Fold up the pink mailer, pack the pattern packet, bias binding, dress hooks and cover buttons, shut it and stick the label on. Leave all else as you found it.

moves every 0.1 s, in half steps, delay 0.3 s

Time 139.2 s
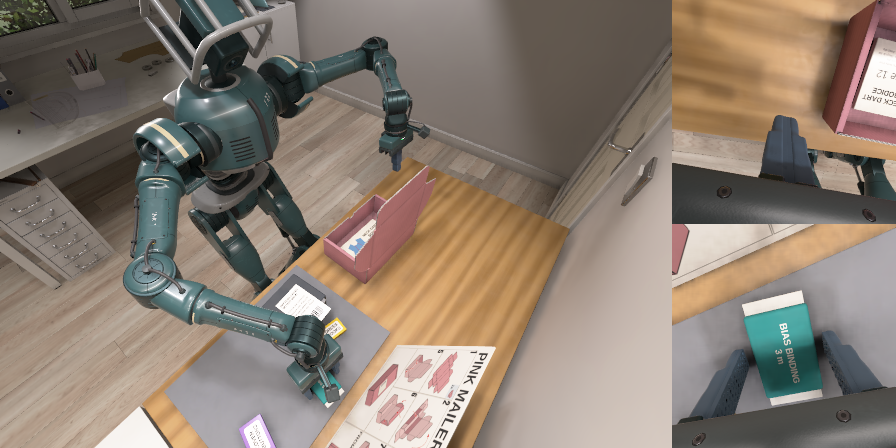C550 R488702301510599489426500433069e412632327 L544669449512599490432501427000e529612529

hold
hold
hold
hold
hold
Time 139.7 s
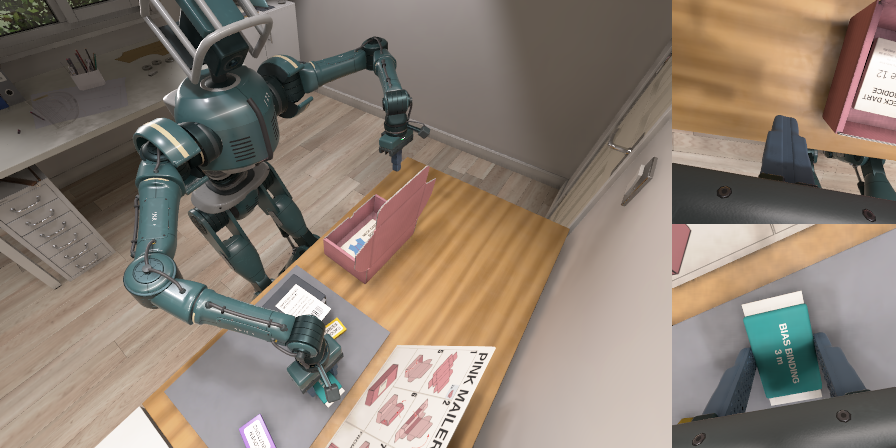C550 R489702301510599490426500433052e412632327 L544669449512599490432501427000e529612529

hold
R500458500
R499414502
R499388516
R498402537502498501500e487456494
R499428566
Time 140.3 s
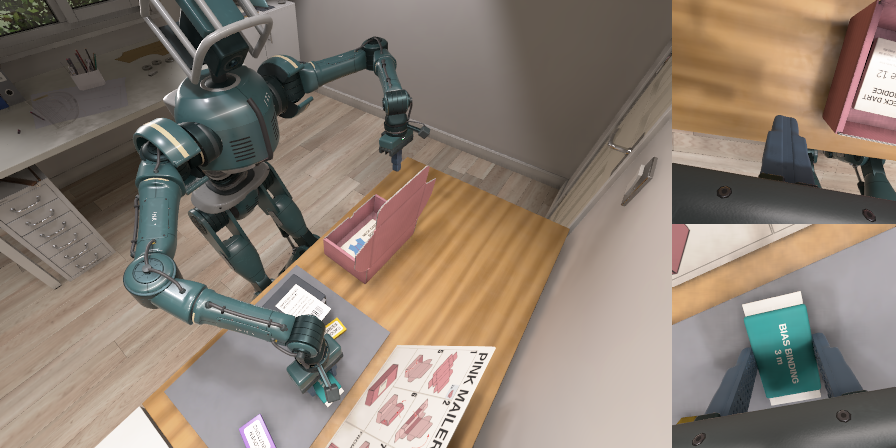C550 R488696301510599489426500433051e411629326 L544669449512599491432501427000e529612529

R496456589502498501500
R495480606500496500500
R496492608
R496498611502498501500
